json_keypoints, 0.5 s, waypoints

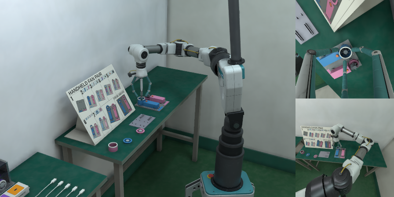R 519 -310 60, 0 -1 -100, 2 -100 1, 51, tips 0 -30 198, 27 17 199, -28 17 199. Base. Camera 551 1823 1097, -3 -90 -44, -100 3 0
{"arm": {"points": [519.1, -309.3, 179.7, 518.2, -275.0, 59.4, 519.4, -345.8, 60.1], "thumb": [0.0, -30.5, 198.2], "index": [26.7, 17.2, 198.7], "middle": [-28.5, 17.1, 198.8]}, "base": [0.0, 0.0, 0.000]}

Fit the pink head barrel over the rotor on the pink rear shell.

{"arm": {"points": [502.0, -228.5, 189.7, 501.0, -192.2, 69.4, 502.2, -267.3, 70.1], "thumb": [0.0, -34.0, 199.2], "index": [29.3, 17.2, 199.5], "middle": [-29.5, 17.0, 199.8]}, "base": [-0.2, 0.0, 0.001]}
